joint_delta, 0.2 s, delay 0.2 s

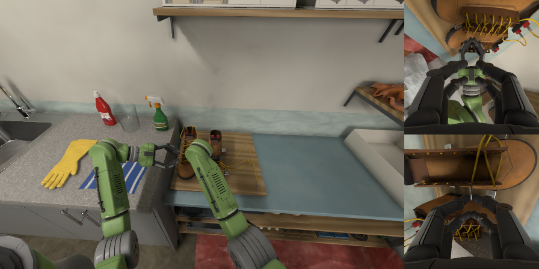R joints -32 -2 60 59 16 -105 -121, 598 42 124, 56 -1 -83, -83 -4 -56, 1, tips 18 -9 146, 18 8 146, -18 4 147, -18 -7 146. L joints 23 -2 42 87 118 -135 -136, 529 154 219, 34 -83 -45, 83 4 56, 14, tips 18 15 147, 18 -15 146, -18 -14 146, -18 15 146. Torso joints 672. Base. Camera 116 15 727, 74 4 -67, 6 -100 1

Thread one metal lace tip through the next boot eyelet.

R556459559524659472509499t500506498i500491496m500489495r500510496 L500500500500500500500499t500501499i500500500m500500500r500500500 B500500500
